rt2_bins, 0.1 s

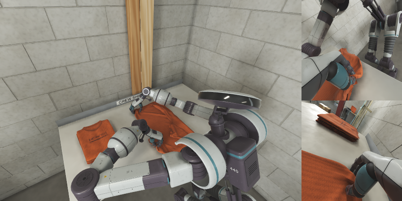R 888 91 21, 1 1 -100, 23 97 1, 48, tips 21 24 153, 30 92 155, 6 92 155. L 420 169 72, -1 -4 -100, 41 91 -4, 0, tips 23 -52 151, 30 -71 154, 6 -67 152. Base. Camera -85 572 1004, 66 -44 -61, -54 -84 2

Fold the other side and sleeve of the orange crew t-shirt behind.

0 128 127 128 128 128 128 168 128 130 128 128 127 128 128 128 128 128 128 128 128 128 128 255 128 128 128 128 128 128 128 128 128 128 128 128
